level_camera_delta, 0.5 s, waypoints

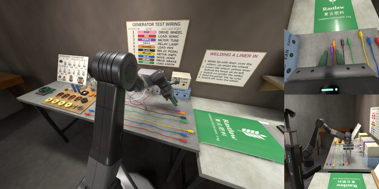R 233 421 509, 59 79 -18, -30 0 -95, 26. Base. Head -42 34. Camera 500, 0 57 82, 100 0 0

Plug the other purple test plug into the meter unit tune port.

R504510498500501500500 B500500500
